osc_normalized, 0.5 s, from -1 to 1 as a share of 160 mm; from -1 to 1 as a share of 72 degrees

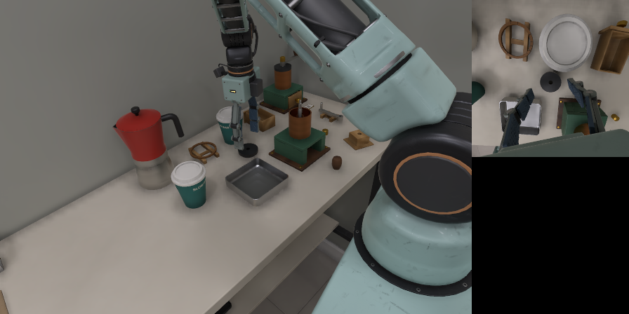R 491 -253 66, 0 1 -100, 14 -99 -1, 84. Base. Camera 29 334 543, 53 -61 -59, -80 -60 -10

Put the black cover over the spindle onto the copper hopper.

[0.012, 0.006, -0.209, 0.000, 0.000, 0.000, -0.21, 0.000, 0.000, 0.000]
